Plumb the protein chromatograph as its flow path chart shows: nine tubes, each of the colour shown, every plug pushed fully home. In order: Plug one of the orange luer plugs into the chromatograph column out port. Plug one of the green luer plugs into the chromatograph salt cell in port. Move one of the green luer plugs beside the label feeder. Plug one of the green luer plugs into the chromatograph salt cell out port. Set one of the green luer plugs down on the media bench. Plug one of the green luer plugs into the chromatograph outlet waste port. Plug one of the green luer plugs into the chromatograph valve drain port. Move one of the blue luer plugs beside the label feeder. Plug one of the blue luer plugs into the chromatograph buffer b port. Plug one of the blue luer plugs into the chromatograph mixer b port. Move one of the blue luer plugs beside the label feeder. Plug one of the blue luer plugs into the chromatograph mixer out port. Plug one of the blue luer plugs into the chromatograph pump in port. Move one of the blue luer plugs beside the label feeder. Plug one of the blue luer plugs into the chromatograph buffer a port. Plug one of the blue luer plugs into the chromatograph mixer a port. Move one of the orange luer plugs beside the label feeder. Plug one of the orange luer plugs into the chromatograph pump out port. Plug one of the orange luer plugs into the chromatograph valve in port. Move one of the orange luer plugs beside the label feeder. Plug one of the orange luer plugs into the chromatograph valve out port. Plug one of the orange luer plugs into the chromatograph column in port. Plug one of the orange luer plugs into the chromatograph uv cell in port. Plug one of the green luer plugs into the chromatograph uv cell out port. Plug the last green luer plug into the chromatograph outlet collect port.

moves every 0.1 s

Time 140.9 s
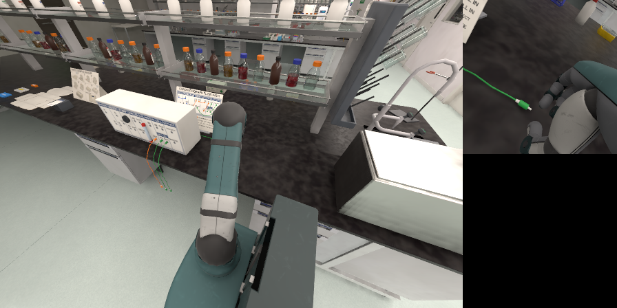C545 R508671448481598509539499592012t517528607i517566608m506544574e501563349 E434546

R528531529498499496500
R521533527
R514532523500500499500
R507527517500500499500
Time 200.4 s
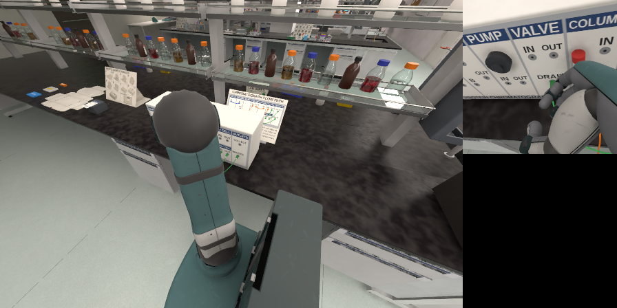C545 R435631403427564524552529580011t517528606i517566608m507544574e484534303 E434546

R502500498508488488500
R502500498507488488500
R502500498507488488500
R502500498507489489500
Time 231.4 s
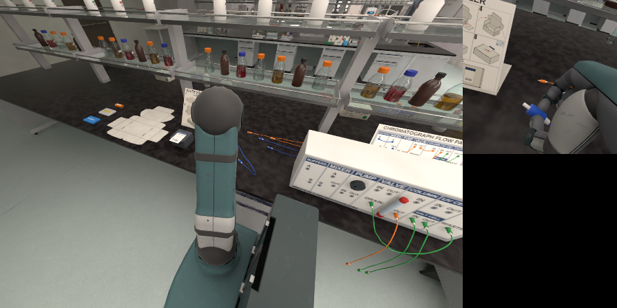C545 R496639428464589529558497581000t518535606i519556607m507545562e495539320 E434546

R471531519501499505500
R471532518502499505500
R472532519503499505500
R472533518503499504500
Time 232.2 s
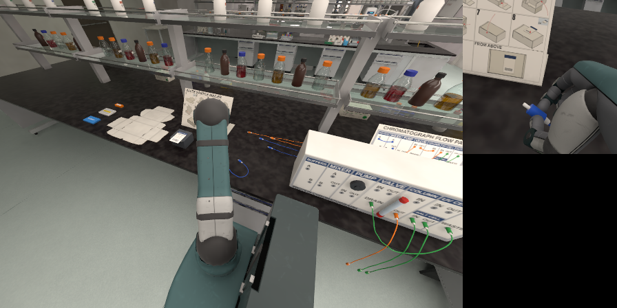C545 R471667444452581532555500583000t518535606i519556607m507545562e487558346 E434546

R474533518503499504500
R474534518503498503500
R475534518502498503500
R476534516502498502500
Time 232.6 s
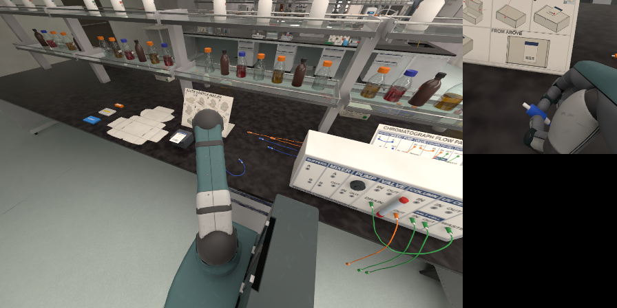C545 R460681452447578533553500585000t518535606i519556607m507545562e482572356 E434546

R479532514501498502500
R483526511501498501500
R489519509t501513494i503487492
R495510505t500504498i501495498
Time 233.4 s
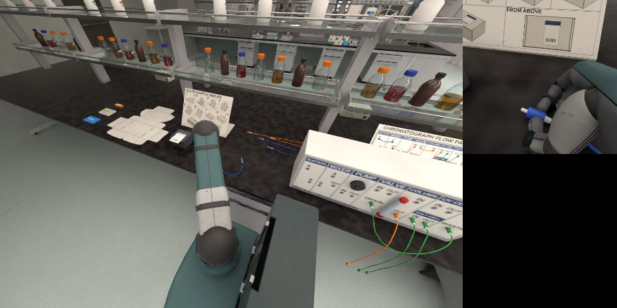C545 R452694458445577532551500586005t518532607i518559608m507545562e478585362 E434546

Ri499507500m500499506
Rt500498499m500501507
Rt500501500i500501500m500500506
Rm500500505
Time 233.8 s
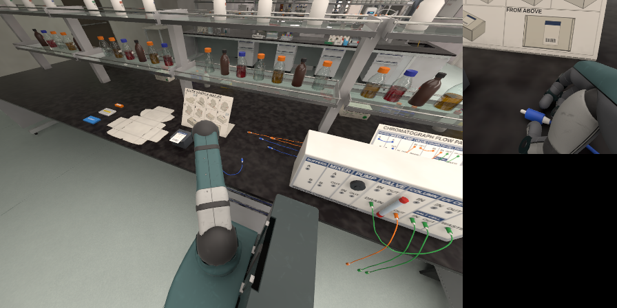C545 R452694458445577532551500586012t518527606i517566608m507544570e478585362 E434546

Rm500499504
hold
R500499499
R500494499
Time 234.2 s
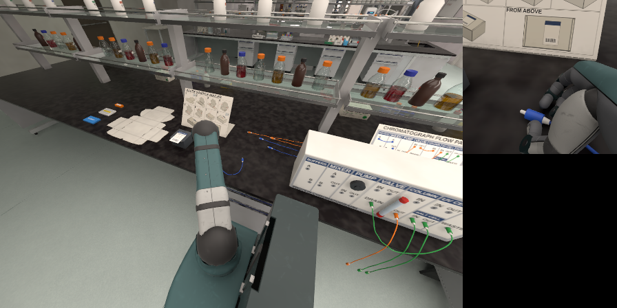C545 R452693458445577532551500586011t518528606i518566607m507543574e478585362 E434546

R500489499
R504490497500500499500
R509493495499500498500
R511494493
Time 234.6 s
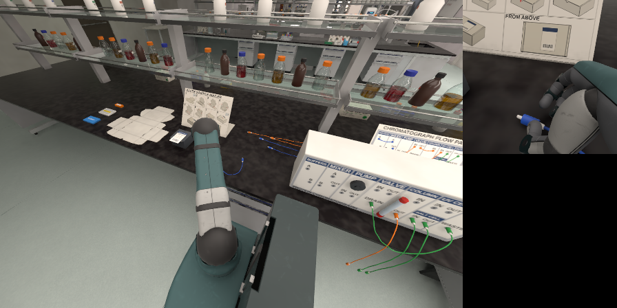C545 R454690456446578532551500586011t518528606i518566607m507543574e479581360 E434546

R511494492499500498500
R511494492499500498500
R510495493498500498500
R506497496
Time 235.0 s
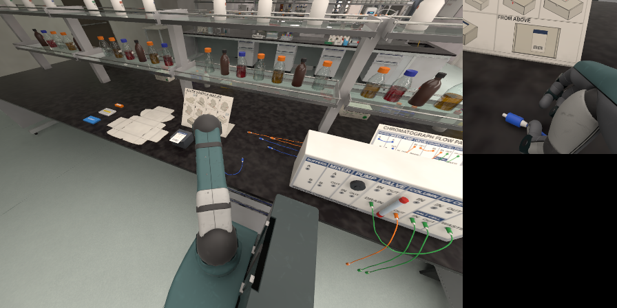C545 R458687453448580531551500586011t518528606i518566607m507543574e481577358 E434546

hold
hold
R500500500
hold
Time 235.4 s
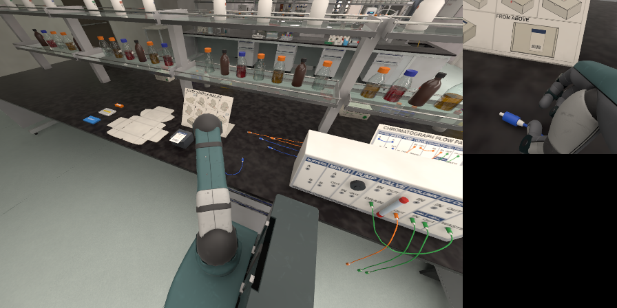C545 R459687453448580530551500586011t518528606i518566607m507543574e481577358 E434546

hold
hold
hold
R499501501
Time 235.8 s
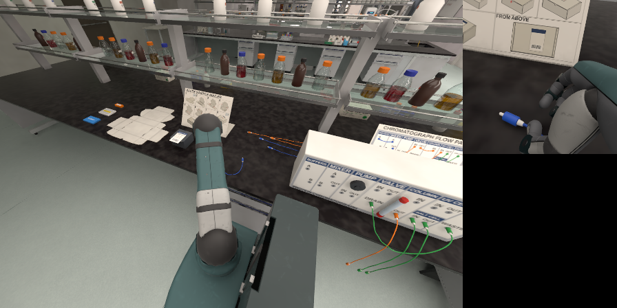C545 R459687453448580530551500586011t518528606i518566607m507543574e481577358 E434546

R492505505500499500500
R485511509500498500500
R483515510500497500500
R486515509
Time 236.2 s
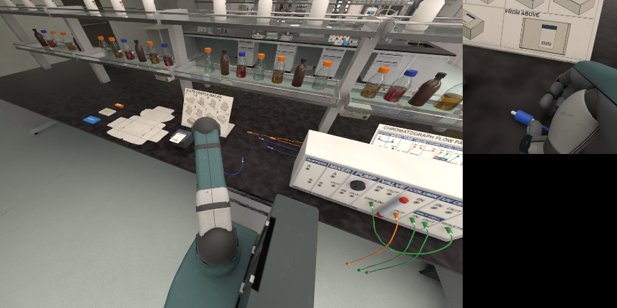C545 R454691456448580529548500587011t518528606i518566607m507543574e479582360 E434546

R492511505
R497507502t500504500i501495500
R499504500
R500504499t500504500
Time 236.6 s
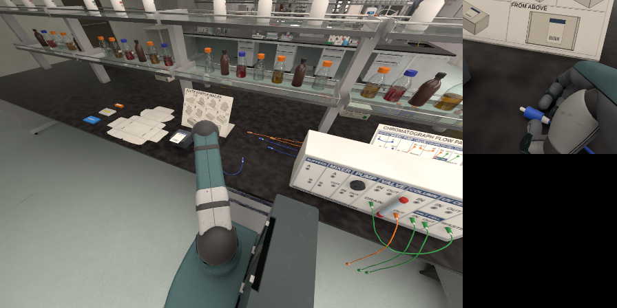C545 R452694457447580529548500588007t518530606i518563607m507543574e478586362 E434546

R500505500i500496500
Ri500496500
Rt499503500i500496501
Rt499503500i500496501
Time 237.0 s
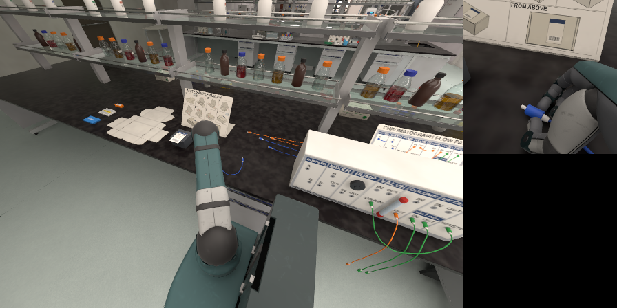C545 R452694458447580529548500588004t519532606i518559607m507543574e478586362 E434546

Rt499504500i500496501
Rt499501499i500499499
R499505498t500504497i501496497m500500498
Rt500507496i501493496m500500497
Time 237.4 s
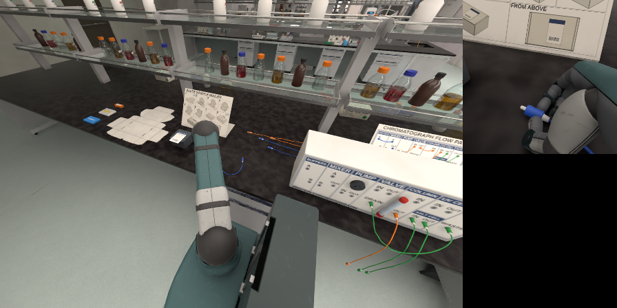C545 R452694458447580529548500588002t519534606i519558607m507543574e478586362 E434546

Rt500508496i501492496m500500497
Ri501492497m500500497
Rm500500497
Rm500500497
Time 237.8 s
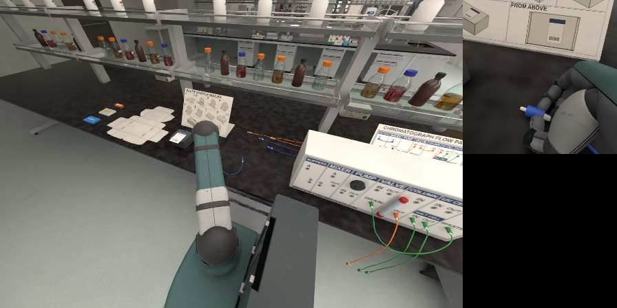C545 R452695458447580529548500588001t518535605i519557607m507544570e478586362 E434546

Rm500500497
R499503498t501508497i502491496m500500497
R500497497t502513494i503487493m500500497
R501487495500501501500t502516492i503484491m500500497
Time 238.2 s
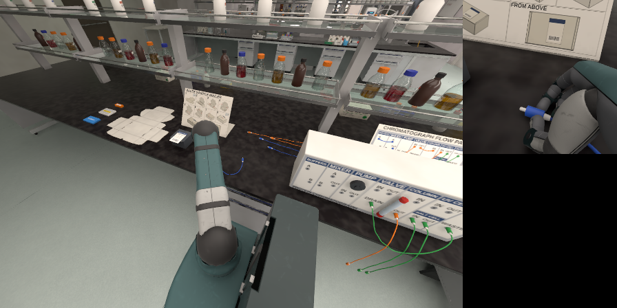C545 R452694457447580529548500588000t518535605i518557607m507544566e478585362 E434546

R502473490501502503500
R502464482502503504500t501513494i502488493m500501498
R501461473502504506500t501509496i502491495m500501498
R499461466503505509500t501510495i499489494
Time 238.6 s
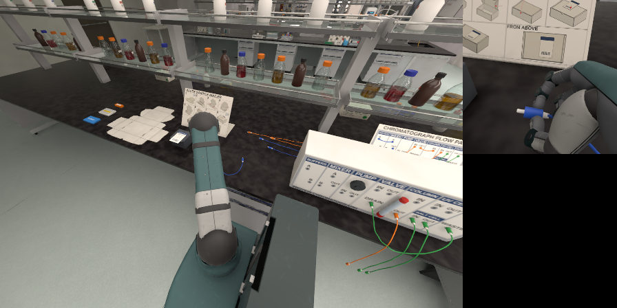C545 R453681450444576533552501586000t516535606i525556608m507545563e479572355 E434546

R498461462503506510500t503513493i496489493
R497462460503505511500t504515492i501487492
R497463459503505512500t503516491i503485491
R497464459503505512500t504518489i504484489
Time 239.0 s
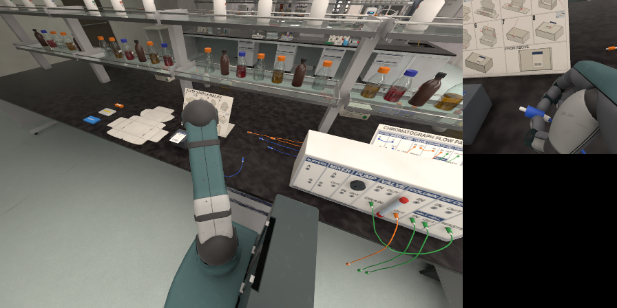C545 R452664434436564542558505581000t517535606i518557608m507545562e480556342 E434546

R498463460503505512500
R499461462503505512500
R501459465503505513500
R504457469502506513500
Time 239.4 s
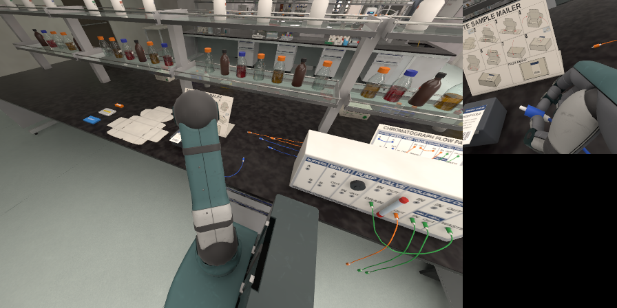C545 R453647418429550550563513577000t518536606i518557608m507545562e482543326 E434546

R507454474502507514500
R511452479503507514500
R514451485503508513500
R517451490502508513500
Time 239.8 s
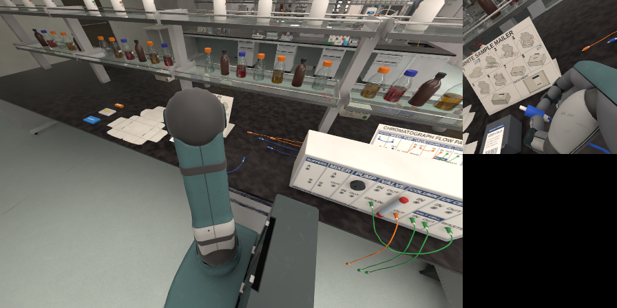C545 R458626409427533559567523571000t518536606i518557608m507545562e487534305 E434546

R520452494502509513500
R522452498502509512500t502516491i503485490
R520451501502509512500t503517490i504484489
R518450502503508512500
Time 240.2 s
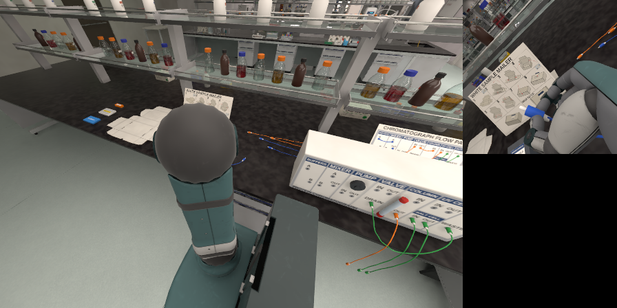C545 R466605408430518569571534562000t518536606i519557608m507545562e491531286 E434546

R508450499502505512500
R495451497502502512500
R479457495501498511500
R465465494500494509500i504484490
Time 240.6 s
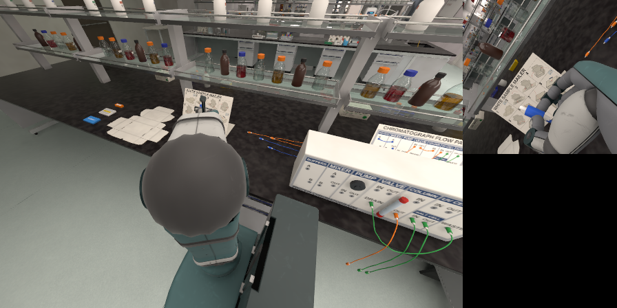C545 R465584407431504572566544561000t518536606i518557608m507545562e494532274 E434546

R456472493499491506500
R452476492499490505500i504484489
R450478492499490505500
R448479492499490505500
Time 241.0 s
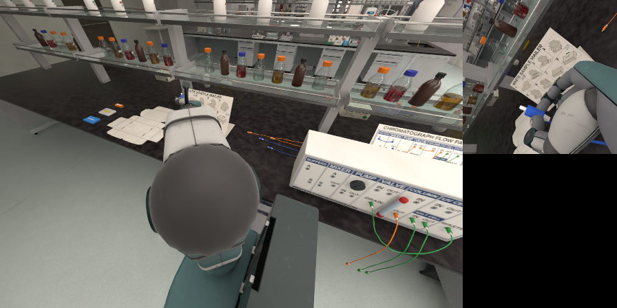C545 R446572404422499563554551568000t518536606i518557608m507545562e496532271 E434546

R449480492499490504500
R452481492498490504500
R459484492498492503500
R468488494499494503500
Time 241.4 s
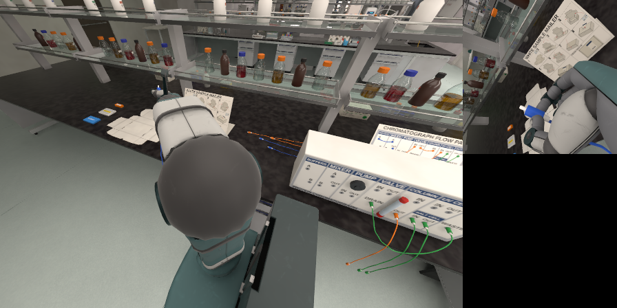C545 R427564400415496552542555572000t518536606i518557608m507545562e497532274 E434546

R480494496500496502500
Rt502515492i503486491
Rt502511495i502489494m500501499
R499500499t502507497i502492496
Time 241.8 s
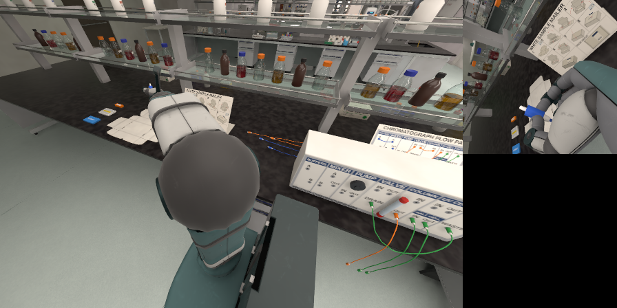C545 R422563399413494550538556573000t518535606i518557608m507545562e496532275 E434546

hold
Rm500500501
hold
hold
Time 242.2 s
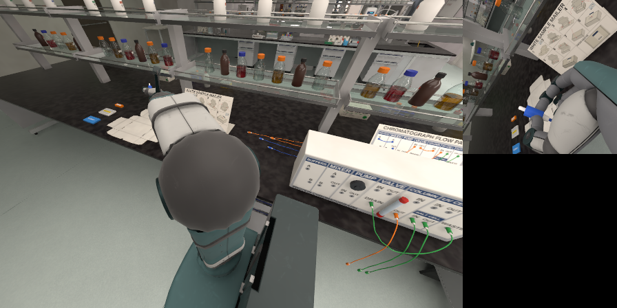C545 R421563399413494549538556573001t518535606i520557608m507546562e496532275 E434546

hold
hold
hold
hold
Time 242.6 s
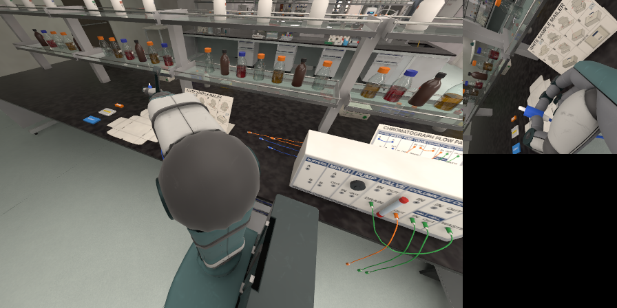C545 R421563399413494549538556573001t518535606i520557608m507546563e496532275 E434546

hold
hold
hold
hold
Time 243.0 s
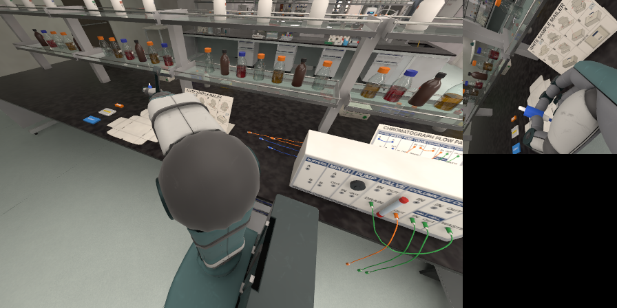C545 R421563399413494549538556573001t518535606i520557608m507546563e496532275 E434546

B499500500
B493500500
B482500501
B469500502
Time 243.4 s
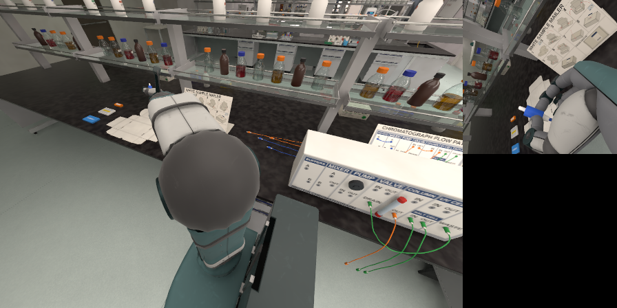C545 R422563399413495549538556573001t518535606i520557608m507546563e497532275 E434546

B458500502
B449500502
B442500503
B437500504
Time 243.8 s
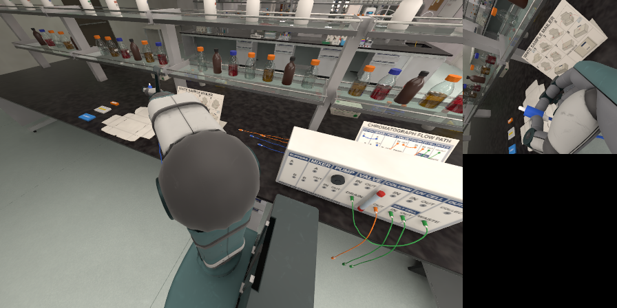C545 R422563399413494549538556573001t518535606i520557608m507546563e500532274 E434546

B434500504
B434500504
B437500504
B442500503
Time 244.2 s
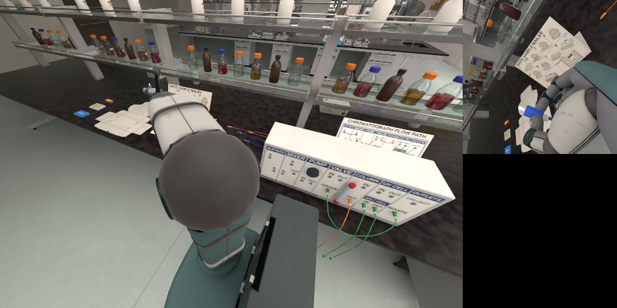C545 R421563399413494549538556573001t518535606i520557608m507546563e496532276 E434546

B449500503
B457500503
B468500502
B480500501
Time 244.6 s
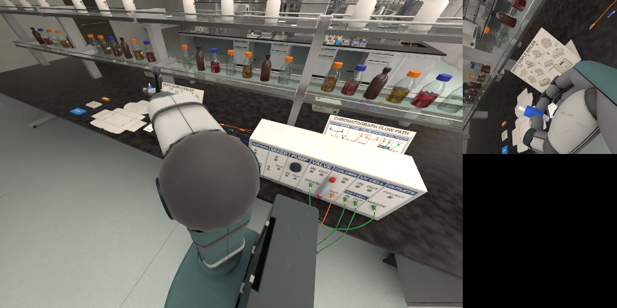C545 R421562399413494549538556574001t518535606i520557608m507546563e497532275 E434546

B491500500
B492500499
B483500498
B470500498
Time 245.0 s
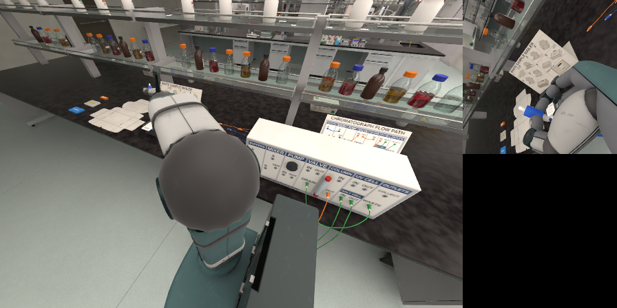C545 R422563399413495549538556573001t518535606i520557608m507546563e498532275 E434546

B458500499
B448500499
B441500498
B437500498
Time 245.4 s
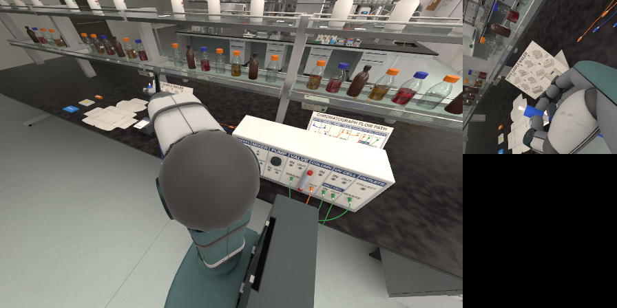C545 R422563399413494549538556573001t518535606i520557608m507546563e497532275 E434546

B435500498
B435500497
B439500497
B445500498
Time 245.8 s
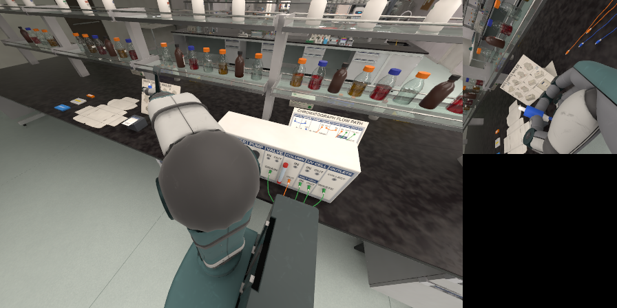C545 R421562399413494549538556573001t518535606i520557608m507546563e496532276 E434546

B453500499
B463500499
B475500499
B488500499
